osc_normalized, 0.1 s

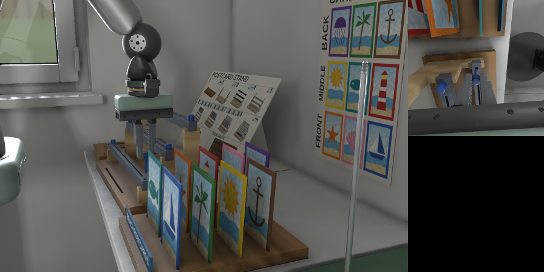R 396 -177 133, 0 0 -100, -100 -6 0, 12. Base. Camera 226 -974 348, 35 91 -22, 93 -35 0

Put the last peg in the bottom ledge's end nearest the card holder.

[0.000, 0.000, 0.000, 0.000, 0.000, 0.000, 1.00, 0.000, 0.000, 0.000]
